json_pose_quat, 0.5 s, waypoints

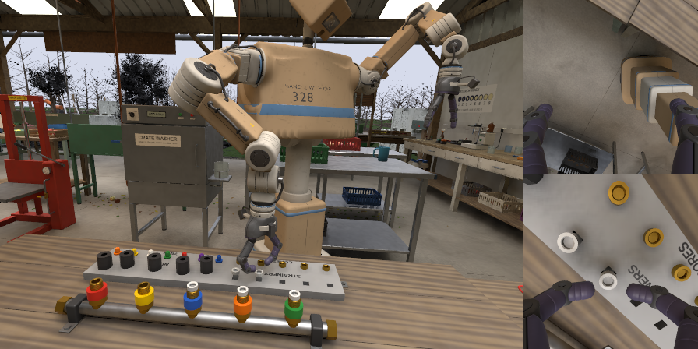R 316 -307 891, 0 0 -100, -25 97 0, 31, tips 0 -24 130, 0 23 130. L 303 360 1261, 0 0 -100, 0 -100 0, 126, tips 0 75 146, 0 -74 147. Base. Camera 848 -580 1275, -87 44 -23, 44 90 4
{"right": {"position": [0.316, -0.307, 0.891], "rotation": [0.001, 0.125, -0.992, 0.000], "gripper": 0.031, "thumb": [0.000, -0.024, 0.130], "index": [0.000, 0.023, 0.130]}, "left": {"position": [0.303, 0.360, 1.261], "rotation": [0.000, 1.000, 0.000, -0.001], "gripper": 0.126, "thumb": [0.000, 0.075, 0.146], "index": [0.000, -0.074, 0.147]}, "base": [0.000, 0.000, 0.000]}

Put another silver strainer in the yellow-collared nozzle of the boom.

{"right": {"position": [0.317, -0.309, 0.891], "rotation": [0.001, 0.126, -0.992, 0.000], "thumb": [0.000, -0.025, 0.130], "index": [0.000, 0.024, 0.130]}, "left": {"position": [0.303, 0.360, 1.260]}}
